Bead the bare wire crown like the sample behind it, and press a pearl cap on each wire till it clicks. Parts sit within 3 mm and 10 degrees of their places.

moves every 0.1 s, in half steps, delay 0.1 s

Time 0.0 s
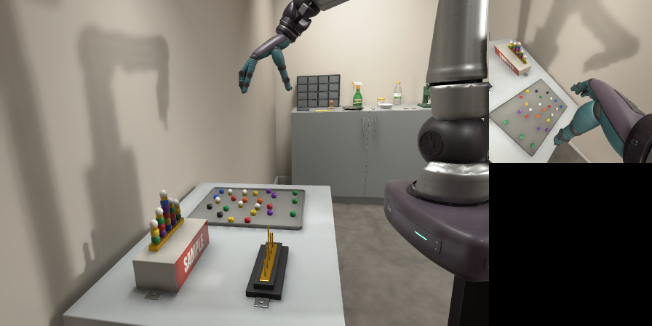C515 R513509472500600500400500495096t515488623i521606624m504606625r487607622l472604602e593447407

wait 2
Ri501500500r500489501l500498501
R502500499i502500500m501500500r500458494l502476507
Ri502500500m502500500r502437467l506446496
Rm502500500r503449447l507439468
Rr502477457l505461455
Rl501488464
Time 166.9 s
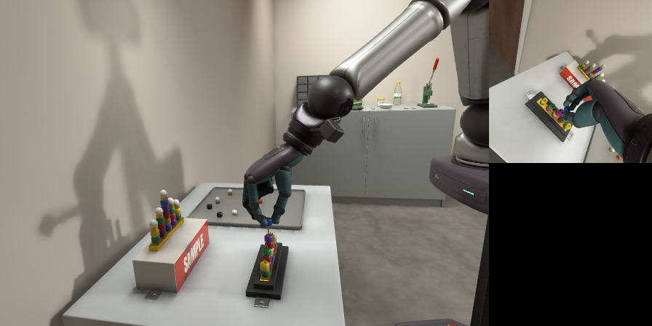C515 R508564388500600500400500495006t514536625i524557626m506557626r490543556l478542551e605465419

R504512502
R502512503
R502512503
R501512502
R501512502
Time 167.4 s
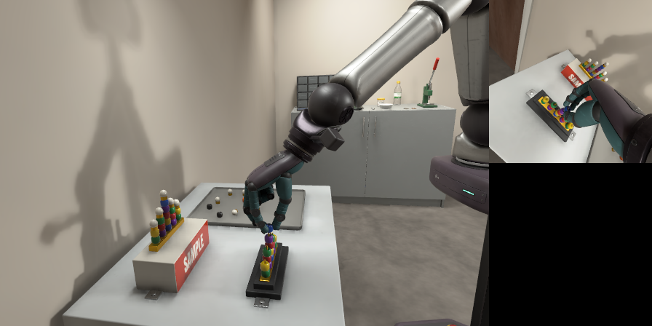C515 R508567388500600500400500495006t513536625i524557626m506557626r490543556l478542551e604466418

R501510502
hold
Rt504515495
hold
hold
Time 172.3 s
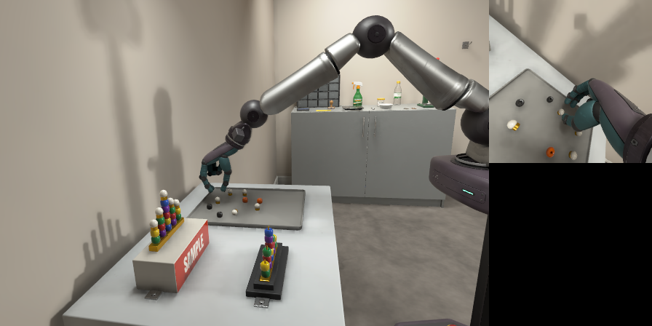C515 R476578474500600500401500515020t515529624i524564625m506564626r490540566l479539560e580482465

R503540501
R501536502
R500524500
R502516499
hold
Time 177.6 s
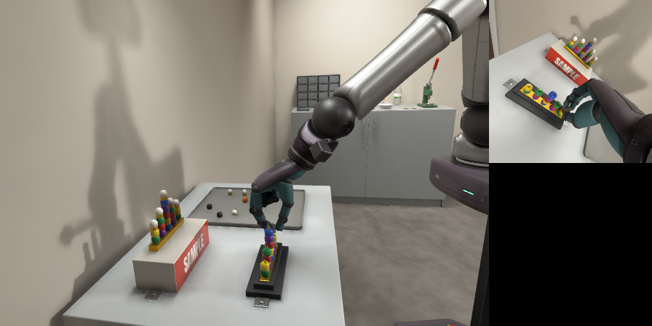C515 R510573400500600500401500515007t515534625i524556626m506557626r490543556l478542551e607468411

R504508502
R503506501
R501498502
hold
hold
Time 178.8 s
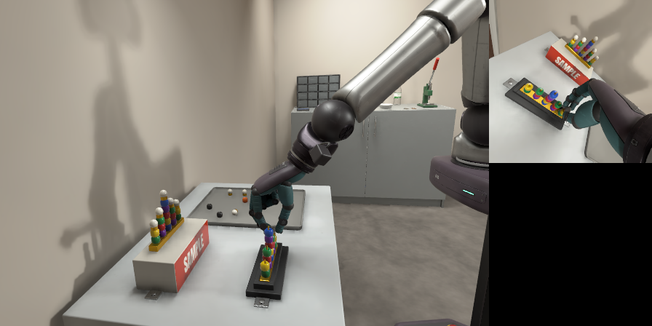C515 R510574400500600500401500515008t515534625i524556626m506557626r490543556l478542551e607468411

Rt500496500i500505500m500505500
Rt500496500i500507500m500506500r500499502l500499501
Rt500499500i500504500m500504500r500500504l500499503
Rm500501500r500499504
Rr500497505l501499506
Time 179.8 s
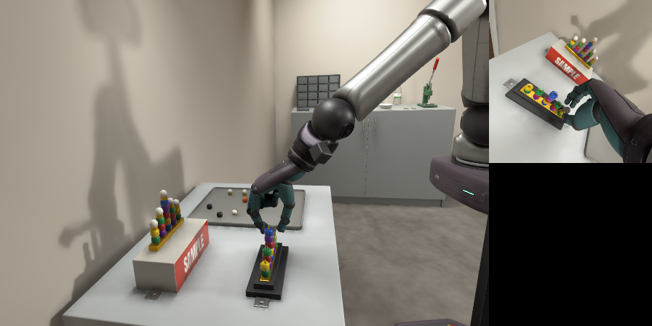C515 R510573399500600500401500515018t515530625i523563626m506563626r490540565l478540558e607468411

hold
Rl501500501
R501498502
Rl501499501
Rt500504500i500496500m500497500
R502498503t500507500i500494500m500494500
Ri500494500
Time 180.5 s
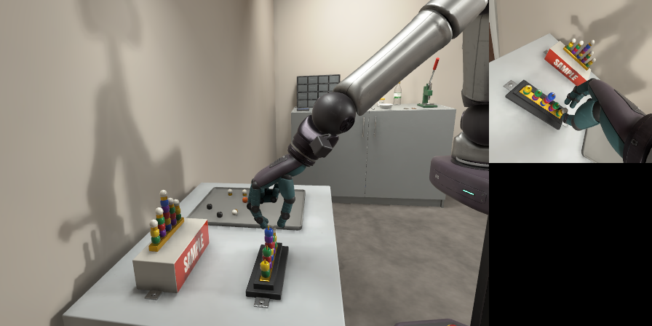C515 R510571399500600500401500515016t515531625i523562626m506562626r490540566l479539560e608467412

Rt500506499i500493499m500494499
Rt500506499i500493499m500494499
Rt500505500i500494500m500495500
Rt500504500m500496500
R501502502t500502500m500499500
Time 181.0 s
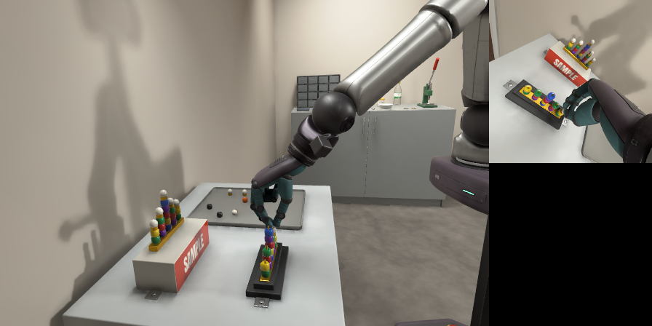C515 R510571400500600500401500515000t515540624i524552626m506553625r490540566l479539560e608466412

R501506502t500507497i499495498m500496498r500501499l500500498
R504514502t501511496i499494497m499494497r500500497l500500497
R504520502t501512496l501500497
R506524501i498495498r500500497l501501497
R504526500499502498500r500500497
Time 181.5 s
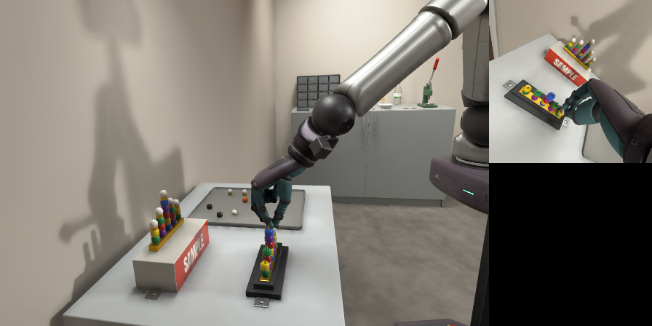C515 R510572400499600500401499515000t515542624i524549625m506550624r490540563l479539557e608467411

R504526500r500500497l500500498
Ri499495498r500500497l500500498
hold
Rr500501497l500501498
hold
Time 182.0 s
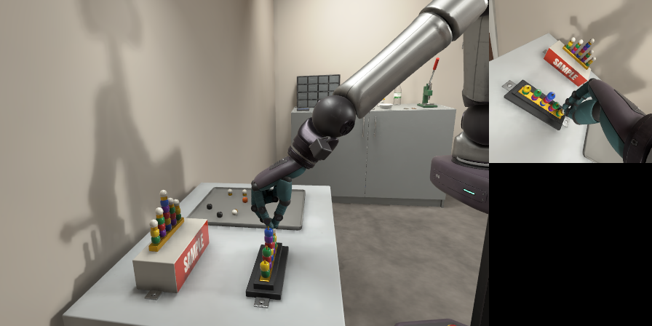C515 R510572400499600500401499516000t515542624i524550625m506549623r490540560l479540554e607467411

Rl500500498
R506512501t501508497i499498499m500499500r499500500l501500500
R505496504t501498499i501505500m501506501r500499503l500500503
R498482520501498497500t500489500i501513501m501513502r500499506l500499504
R490468544500496500500t500487501i501513501m501513502l500499506
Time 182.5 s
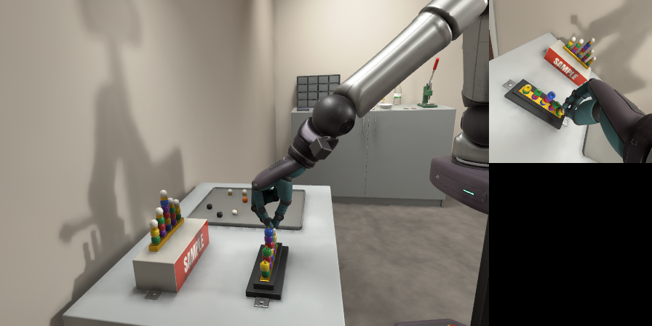C515 R510572400500600500401500516000t515540623i524555625m506555624r490540561l478540555e608467412

R480462578500494500500t500488501i499509500m500509501
R474468606498494501500t500495500r500500502l500500503
R468480623500492500500r500500502
R465490630498492501500
R466496632500492500500
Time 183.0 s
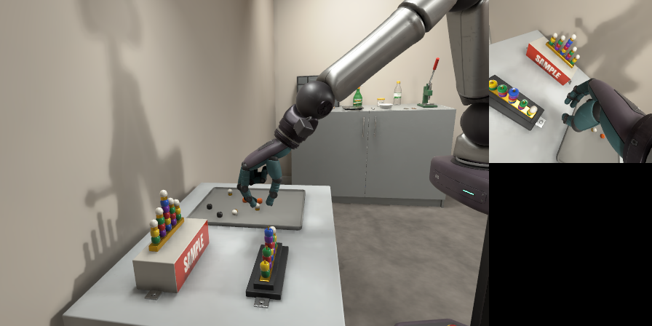C515 R505566419500600500401500511019t515530624i523563625m506564625r490540565l478539559e605463425

R466500632500492500500r500501501
R466504632500492500500
R465508633498490501500
R465512633498492501500
R465514633499492503500
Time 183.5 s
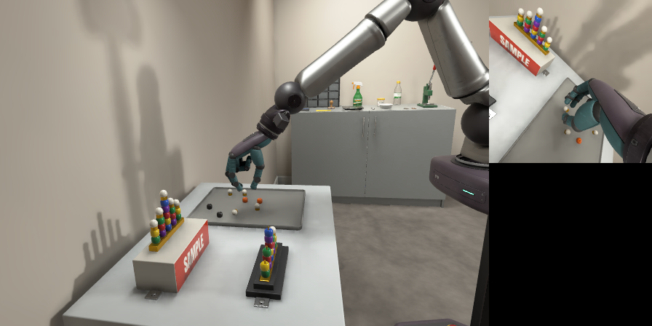C515 R497567447500600500400500505019t515530624i523564625m506564625r490540566l478539559e597463448

R465516630501492502500
R465518630500492500500
R468522626500492500500
R467526622500492500500
R472528607500492500500
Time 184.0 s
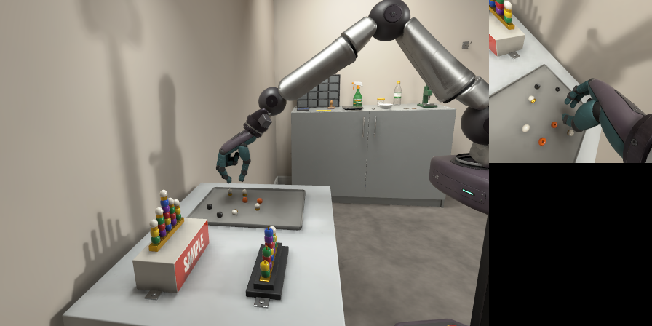C515 R489571475500600500400500498019t515530624i523564625m506564625r490540566l478539559e592471472

R477530587
R486528561499496503500
R493524537499498503500
R497516518
hold
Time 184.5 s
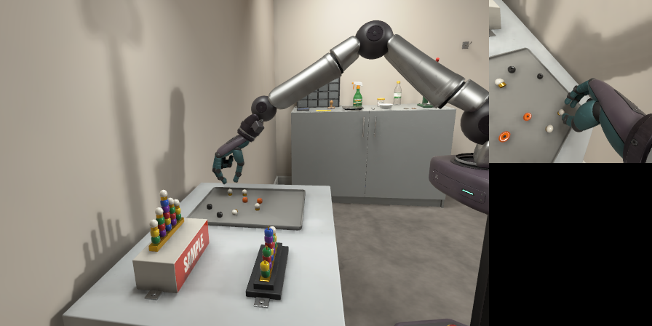C515 R484578491500600500400500495019t515530624i523564625m506564625r490540566l478539559e588482487

R500502500
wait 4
R503500498
hold
hold
hold
R502514499
R502528499
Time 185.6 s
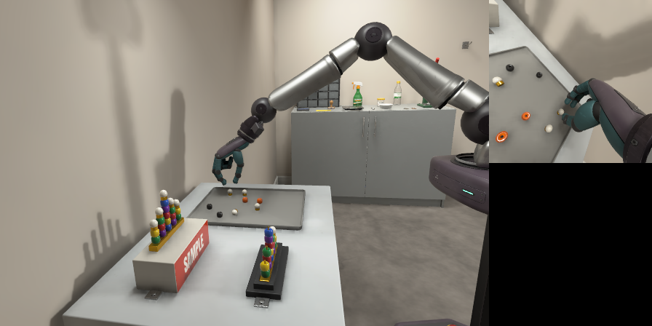C515 R484578491500600500400500495019t515530624i523564625m506564625r490540566l478539559e588483487

R503538498
R502536499
R502526499
R502516499
hold
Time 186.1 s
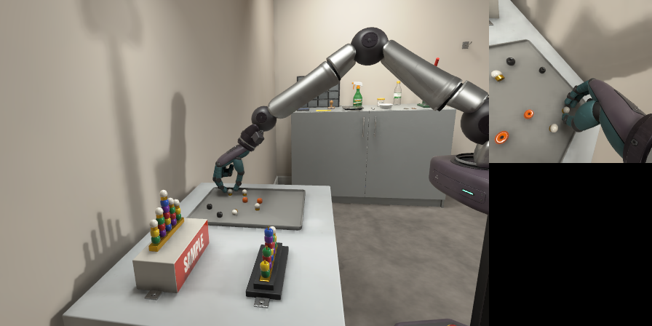C515 R484585491500600500400500495019t515530624i523564625m506564625r490540566l478539559e586486488

hold
hold
Rt500504500i500496500m500495500
hold
Ri500495500m500495500
Rt500503500i500495500m500495500
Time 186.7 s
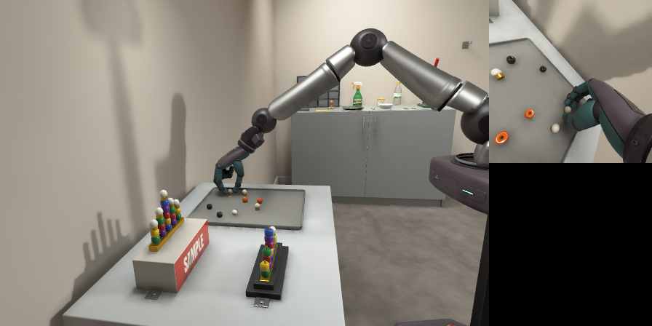C515 R484586491500600500400500495013t515532624i523561625m506560625r490540566l478539559e586486488

Rt500503500i500495500m500495500
Rt500499500i500495500m500500499
Rt500502499i500499499m500499499
R503500501t500507498i499498499m500497498r500500498l501500499
R503496498r500500497l501500497
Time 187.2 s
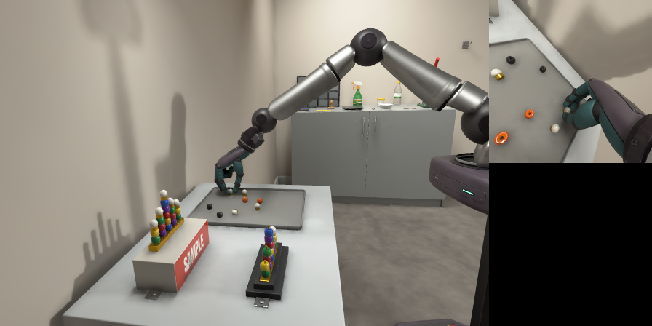C515 R484586491500600500400500495010t515532624i524556626m506558625r490540566l478539559e586486488

R504480488
R507462470r500500497
R511446439r500500497l500500498
R518440411l500500498
R521440393
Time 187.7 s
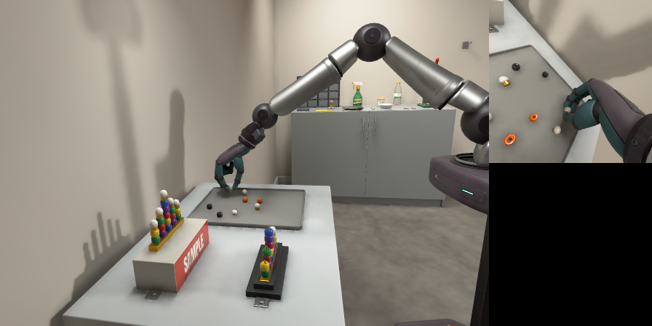C515 R485581486499600500400499495008t515534624i523557626m506557625r490540562l479539556e587482484

R523446382r499501498l500501498
R524452379
R524456375
R524458375
R524462375
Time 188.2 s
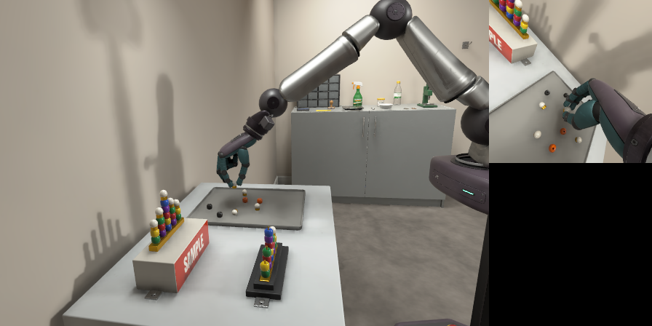C515 R490570461499600500400499495008t515534624i523557626m506557625r490541559l478540553e592470466

R525466374
R524468372
R524472372
R524474372
R526478371
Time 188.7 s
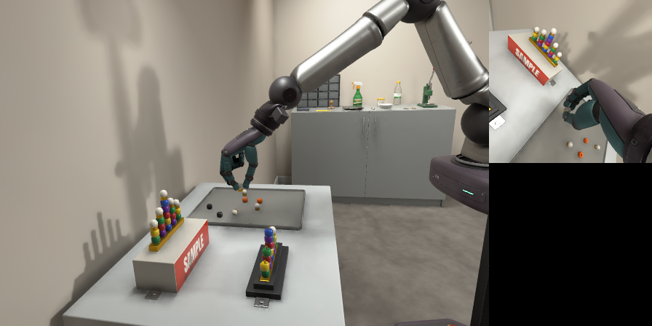C515 R494563433499600500400499495008t515534624i523557626m506557625r490541559l478540553e597464447

R526480371
R526486371e517502428
R524492372
R524500372
R524508372
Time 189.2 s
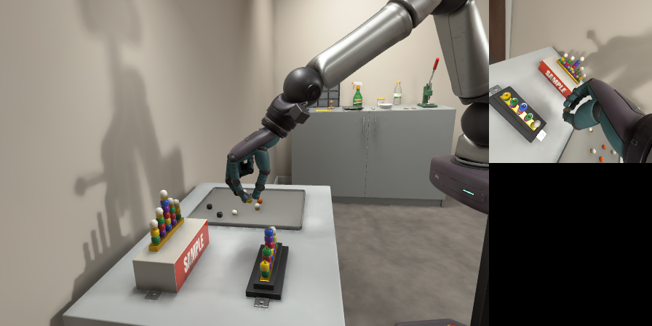C515 R500559405500600500400500495008t515534624i523557626m506557625r490541559l478540553e601463430

R526520378
R523532389
R517544414
R513552440
R507546470
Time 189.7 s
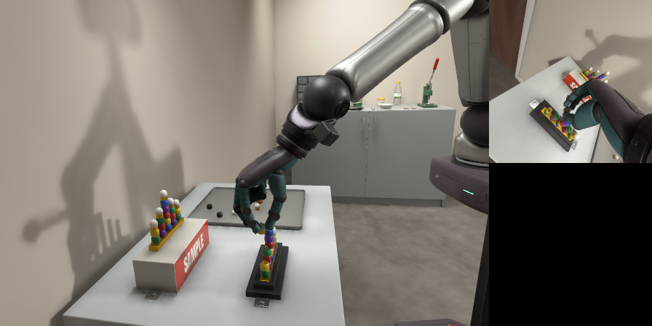C515 R504564379500600500400500495008t515534624i523557626m506557625r490541559l478540553e603468414

R506536487
R503518498
hold
R501500502
hold
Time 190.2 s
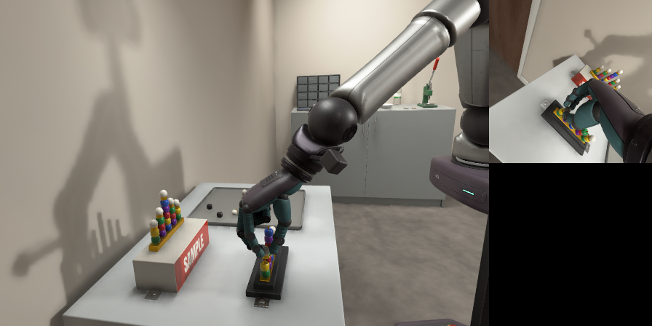C515 R505572375500600500400500495008t515534624i523557626m506557625r490541559l478540553e602472409

hold
hold
hold
R500498504
hold
hold
R502498503
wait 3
R501502502
R501504502
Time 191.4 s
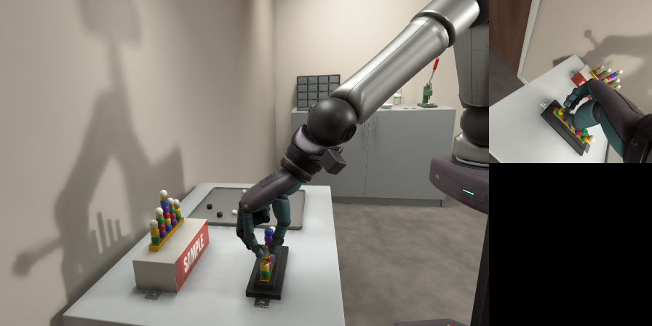C515 R505572375500600500400500495008t515534624i523557626m506557625r490541559l478540553e601472410

R501506502
R501506502
R503508501
R503508501
R501508502
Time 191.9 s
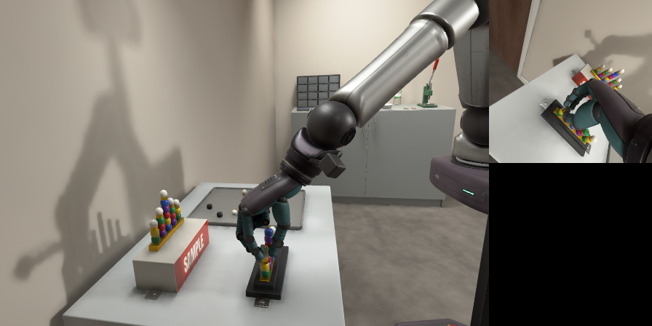C515 R505573375500600500400500495008t515534624i523557626m506557625r490541559l478540553e601473409

R501506502
R501504502
hold
R501498502i500497499m499496499r500501499l500501499
Rt501507499
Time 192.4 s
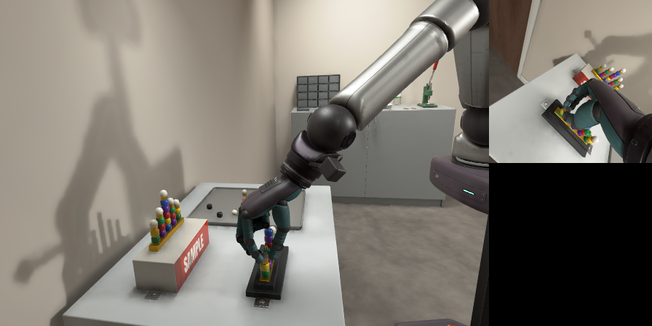C515 R505574375499600500400499495008t515534624i523556625m506557625r490541559l478541553e601474408

Rr500501498
Rt501507498
Rr500501499l501500499
hold
Rt500505499m500497499
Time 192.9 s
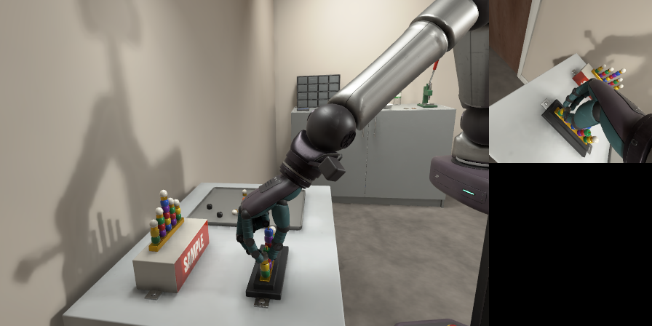C515 R505574375500600500400500495007t516534624i524556625m506557625r490542557l478541552e601474409

Rt500502500i500499500m500499500l500500501
Rt500499500i500501500m500501500r500499500
Rt500497500i500503500m500503500
Rt500496500i500504500m500504500
Ri500504500
Rt500499500i500504500m500503500r500500502l500500502
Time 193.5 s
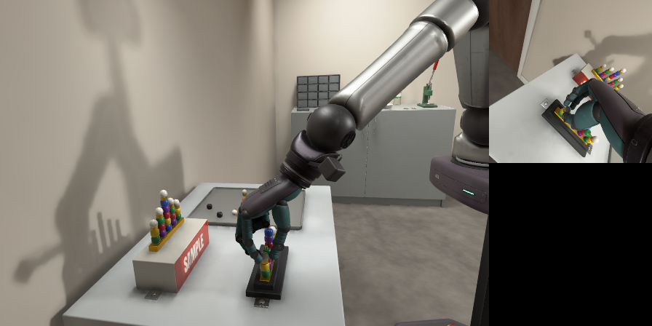C515 R505574375500600500400500495013t515531624i524559625m506560625r490542557l478541553e601474409

Rt500501500r500500504l500500503
R504496502r500499503l501498505
R504494502m501501500r500497504l500499503
R502490503r500498504
R502482503l500500502
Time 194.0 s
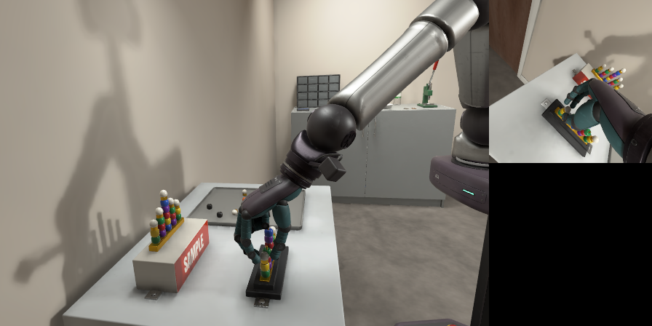C515 R505574375500600500400500495017t515531625i524563625m506563625r490540561l478540557e601473409

R502476503
R504480502r500501501
R503488501r500501501
Rr500501501l501499501
hold
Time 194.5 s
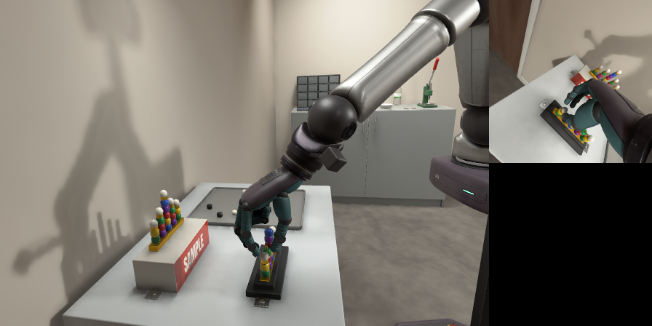C515 R505571375500600500400500495017t515531625i524563625m507563625r490540565l478540559e602472410

hold
R502498503t500506500i500495500m500495500
hold
Ri500494500m500494500
Rt500505500i500494500m500494500
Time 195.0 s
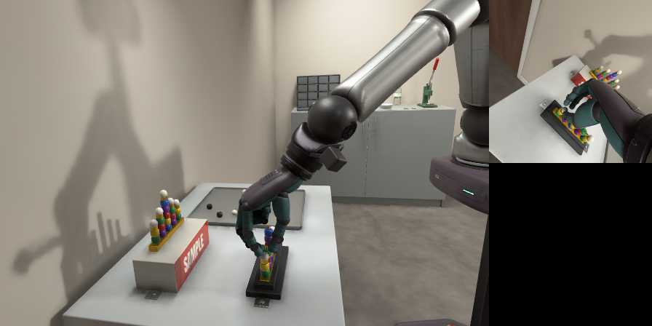C515 R505571375500600500400500495007t516536625i524558626m507558626r490540566l479539560e602472410

Rt499505500i500494500m500494500
Rt499505500i500494500m500494500
Rt500503499i499497499m500498499
R501502502t501507498i499495498m499496498r500500499l500500499
R503508501t501511496i498494498m499494497r500500497l500500497
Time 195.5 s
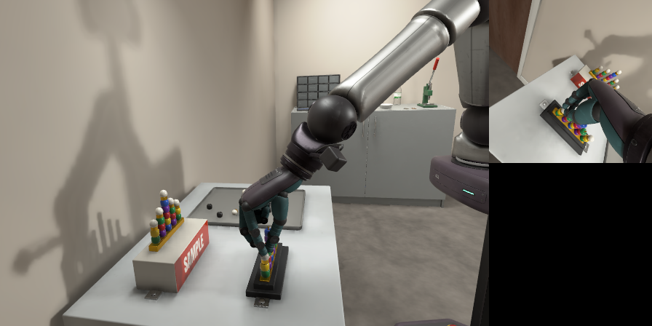C515 R505571375500600500400500495000t515541624i524551626m507552625r490540566l479539560e602472410

R503516501t501509497i499496498m500495498l501500497
R504520502t501506498i499497499m500497499r500500497
R504522502t501509497i499495498m500496499r500500497l501501497
R503526501t500507498i499496499m500498499
Rr500501498
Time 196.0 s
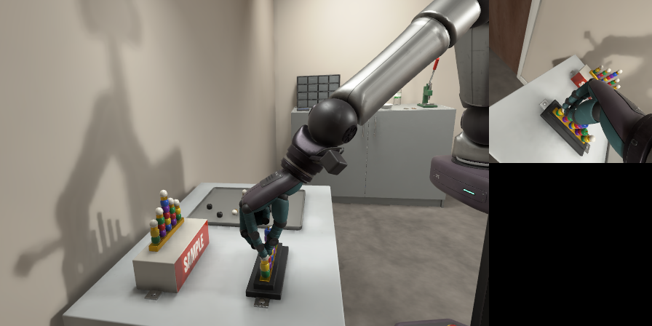C515 R505572376499600500400499495000t515543624i524551625m506549624r490540561l479540555e601472409

Rl500501499
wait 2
R504502500t500505498i499498499m500499500
R504480502t500498500i500505500m500506501r500500502l500500502
R504460514501504497500t500490500i500512501m500512501
R504444533500508500500t500487501i501512501m500513501l501498504
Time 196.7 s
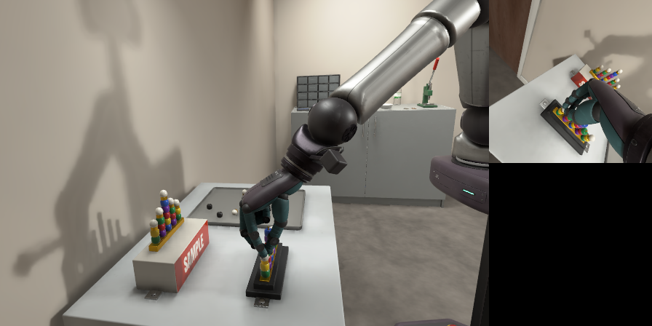C515 R505571376500600500400500495000t515542624i524553625m506552625r490541561l479541555e602472409

R511446566500516500500i500509500r500500502
R519456594500522500500m500504500l500499503
R528474614500528500500t500498500i499501499r500500502
R534486623500530500500r499500502
R536498626500532500500
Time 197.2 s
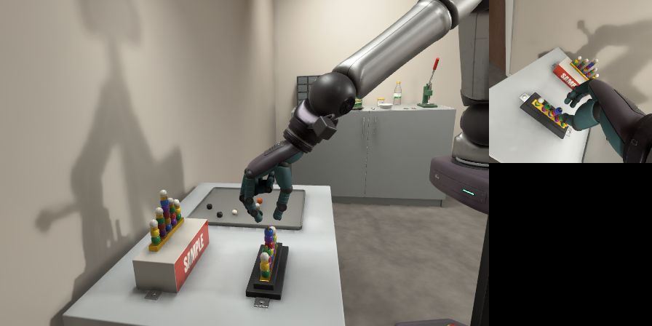C515 R508562392500600500400500509019t515530625i524564625m506564625r490541564l479539559e608465415

R532504628500532500500r500500502
R523510629500532500500r500499501
R513516631500532500500
R496520630500532500500
R483524628502532499500
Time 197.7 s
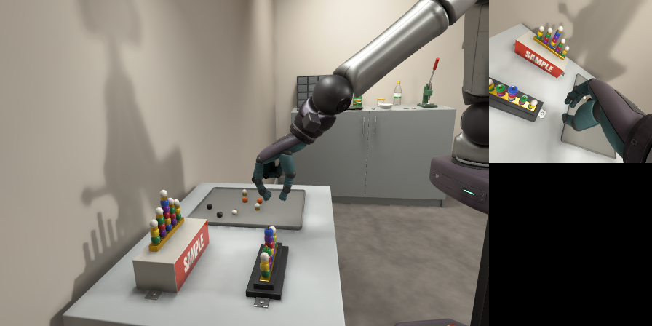C515 R513564420500600500406500533019t515530625i524564625m506564625r490540566l479539559e613461419

R472526626502530499500
R467530622500530500500
R469532618500530500500
R474536610500528500500
R481536594501522502500
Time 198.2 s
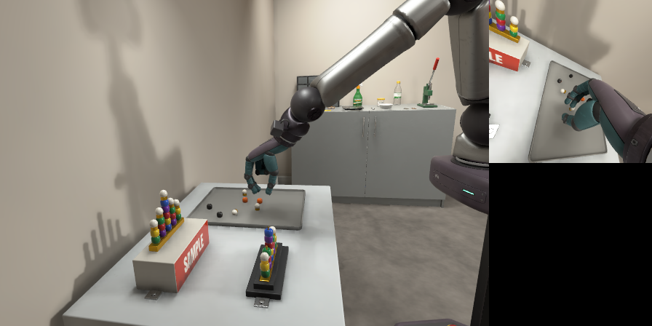C515 R506571448500600500417500555019t515530625i524564625m506564625r490540566l479539559e600466423

R488534576501518502500
R497530552501512502500
R500526531500508500500
R501516513
hold
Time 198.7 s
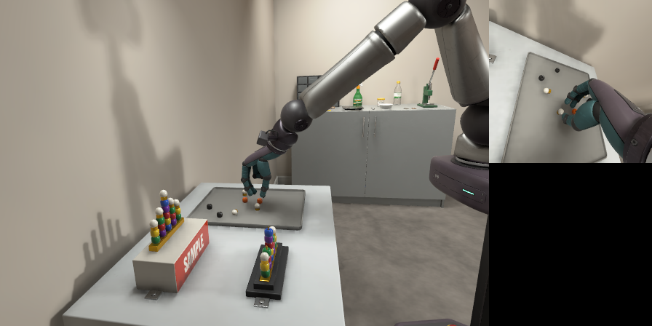C515 R505578459500600500422500563019t515530625i524564625m506564625r490540566l479539559e594471424

hold
hold
R501514502
R501530502
R501540502
R504538502
